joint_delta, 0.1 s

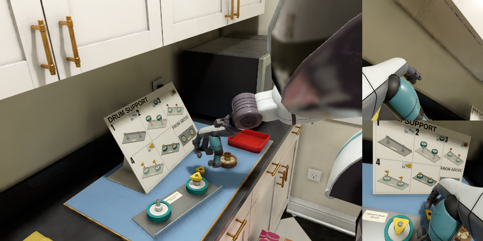R joints 74 98 -71 122 59 -46 71, 560 -519 1018, 8 24 -97, 89 -44 -4, 29, tips 24 24 133, 24 92 135, 9 54 93. L joints 35 51 -23 126 35 -22 92, 661 119 1156, 31 -93 -22, -94 -25 -25, 119, tips 21 13 152, 30 -130 154, 6 -130 154. Torso joints 510. Camera 147 220 1591, 51 -74 -44, -84 -55 -4

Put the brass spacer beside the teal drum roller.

R484513502476470470508501t500500500i500500500m500500500
